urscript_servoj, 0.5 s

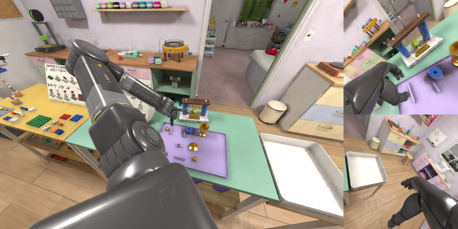R joints 97 50 -63 113 -106 100 -124, 455 -209 381, 0 0 -100, 100 0 0, 96, tips 15 -12 123, 21 106 124, 4 106 125, -13 107 122, -28 104 102. L joints 39 113 -78 130 31 -52 109, 242 539 92, 1 0 -100, -58 -81 0, 41, tips 15 -19 124, 24 -75 125, 6 -75 125, -10 -40 66, -21 -39 60. Torso joints 335. Base. Head 66 42. Camera 31 77 613, 29 67 -68, 91 -41 -1
servoj([1.6992, 0.8781, -1.0921, 1.9689, -1.8580, 1.7430, -2.1562]) # right
rq_move(0) # right
set_thumb([0.015, -0.012, 0.123]) # right
set_index([0.021, 0.106, 0.124]) # right
set_middle([0.004, 0.106, 0.125]) # right
set_ring([-0.013, 0.107, 0.122]) # right
set_little([-0.028, 0.104, 0.102]) # right
servoj([0.6728, 1.9726, -1.3607, 2.2644, 0.5416, -0.9008, 1.9060]) # left
rq_move(145) # left
set_thumb([0.015, -0.019, 0.124]) # left
set_index([0.024, -0.075, 0.125]) # left
set_middle([0.006, -0.075, 0.125]) # left
set_ring([-0.010, -0.040, 0.066]) # left
set_little([-0.021, -0.039, 0.060]) # left
set_torso([0.335])
set_base([0.000, 0.000, 0.0000])
set_head([1.1467, 0.7383])

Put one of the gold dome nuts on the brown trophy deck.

servoj([0.6775, 1.9680, -1.5621, 2.2134, 0.3271, -0.8099, 2.0687]) # left
rq_move(144) # left
set_ring([-0.009, -0.040, 0.066]) # left
set_base([0.000, 0.000, -0.0003])
